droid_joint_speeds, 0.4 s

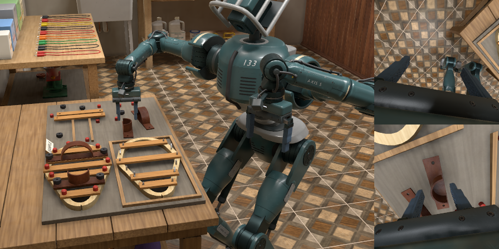R joints 98 100 -106 127 -97 84 -27, 291 -418 81, 1 -1 -100, 82 -57 1, 56. L joints 118 71 -93 111 107 -108 42, 380 342 274, 0 0 -100, 0 -100 0, 110. Torso joints 256. Base. Camera 1371 1055 855, -63 -66 -41, -72 69 0

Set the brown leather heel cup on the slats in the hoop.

[-0.14, -0.05, -0.12, -0.05, -0.13, -0.23, 0.02, 0.49, 0.00, 0.00, 0.00, 0.00, 0.00, 0.00, 0.00, 0.00, 0.000, 0.000, 0.000, 0.000]
